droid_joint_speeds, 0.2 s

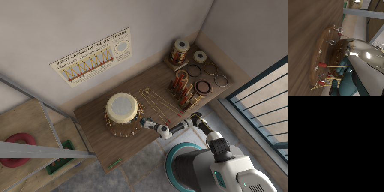R joints -8 45 110 -21 -64 8, 424 -548 98, 2 -86 -50, 100 2 1, 23, tips 17 28 106, 18 66 108, 4 65 108, -12 58 99, -24 53 87. Torso joints 248. Base. Camera 560 -251 1405, -12 -36 -92, -97 25 3

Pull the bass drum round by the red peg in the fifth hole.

[0.00, 0.00, 0.00, 0.00, 0.00, 0.00, 0.79, 0.000, 0.000, 0.000, 0.007, -0.010, 0.005, -0.001, -0.026, 0.000, 0.000, -0.025, -0.001, 0.000, -0.017, 0.004, 0.000, 0.000, 0.000, 0.00]
